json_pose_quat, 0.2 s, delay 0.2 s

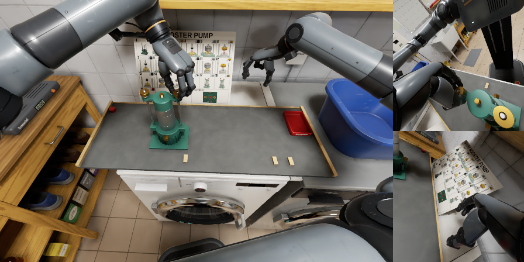R 623 -356 165, 0 -1 -100, 81 58 -1, 67, tips 16 5 124, 27 88 125, 6 89 125, -13 41 67. L 516 -43 238, -1 1 -100, 76 65 0, 18, tips 18 -29 123, 25 -64 124, 6 -64 124, -13 -42 57. Base. Head -12 52. Camera 124 -17 545, 61 -13 -78, -21 -98 0
{"right": {"position": [0.623, -0.356, 0.165], "rotation": [0.000, 0.458, 0.889, -0.004], "gripper": 0.067, "thumb": [0.016, 0.005, 0.124], "index": [0.027, 0.088, 0.125], "middle": [0.006, 0.089, 0.125], "ring": [-0.013, 0.041, 0.067]}, "left": {"position": [0.516, -0.043, 0.238], "rotation": [0.004, -0.419, -0.908, -0.002], "gripper": 0.018, "thumb": [0.018, -0.029, 0.123], "index": [0.025, -0.064, 0.124], "middle": [0.006, -0.064, 0.124], "ring": [-0.013, -0.042, 0.057]}, "base": [0.000, 0.000, 0.000], "head": [-0.210, 0.900]}

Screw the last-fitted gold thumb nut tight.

{"right": {"position": [0.623, -0.355, 0.165], "gripper": 0.068, "thumb": [0.017, 0.004, 0.124], "index": [0.028, 0.089, 0.125], "ring": [-0.013, 0.040, 0.066]}, "left": {"position": [0.516, -0.044, 0.238], "rotation": [0.004, -0.422, -0.907, -0.001], "gripper": 0.004, "thumb": [0.017, -0.039, 0.121], "index": [0.025, -0.059, 0.123], "middle": [0.006, -0.059, 0.123], "ring": [-0.013, -0.043, 0.056]}}
